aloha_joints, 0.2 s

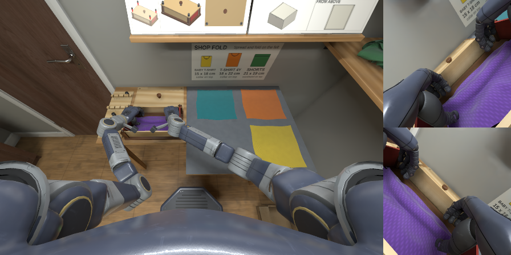R joints -16 33 -48 56 -23 -42 62, 556 132 44, 29 9 -95, 91 29 30, 41, tips 15 15 125, 21 72 125, 4 71 125, -13 72 122, -28 74 109. L joints -2 15 37 74 40 -56 -67, 554 303 44, 29 -8 -95, -92 27 -30, 40, tips 16 -16 125, 21 -71 125, 4 -71 125, -13 -72 122, -28 -74 109. Torso joints 660. Base. Head 0 60. Camera 100 2 724, 50 0 -87, 0 -100 0
[-0.041, 0.265, 0.653, 1.297, 0.693, -0.974, -1.172, 0.42, 0.016, -0.016, 0.125, 0.021, -0.071, 0.125, 0.004, -0.071, 0.125, -0.013, -0.072, 0.122, -0.028, -0.074, 0.109, -0.275, 0.571, -0.846, 0.980, -0.406, -0.741, 1.089, 0.43, 0.015, 0.015, 0.125, 0.021, 0.072, 0.125, 0.004, 0.071, 0.125, -0.013, 0.072, 0.122, -0.028, 0.074, 0.109, 0.660, 0.000, 0.000, 0.000, 0.001, 1.048]

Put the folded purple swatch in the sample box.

[-0.041, 0.269, 0.652, 1.307, 0.687, -0.980, -1.161, 0.38, 0.016, -0.021, 0.125, 0.021, -0.071, 0.125, 0.004, -0.071, 0.125, -0.013, -0.072, 0.122, -0.028, -0.074, 0.109, -0.270, 0.573, -0.845, 0.994, -0.399, -0.749, 1.077, 0.39, 0.015, 0.021, 0.125, 0.021, 0.072, 0.125, 0.004, 0.071, 0.125, -0.013, 0.072, 0.122, -0.028, 0.074, 0.109, 0.660, 0.000, 0.000, 0.000, 0.001, 1.048]
